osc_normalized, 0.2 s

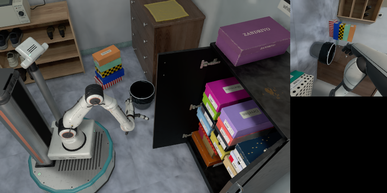R 538 296 353, 71 52 -48, -60 80 0, 136, tips 22 -43 159, 30 174 158, 6 175 160, -17 176 154, -42 171 126. Base. Camera 529 -818 1870, 3 64 -77, 100 -5 0

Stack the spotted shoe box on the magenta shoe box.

[0.172, 0.071, -0.241, -0.001, 0.004, -0.161, -1.00, 0.000, 0.000, 0.000, 0.000, 0.000, 0.000, 0.000, 0.000, 0.000, 0.000, 0.000, 0.000, 0.000, 0.000, 0.000, 0.000, 0.000, 0.000]
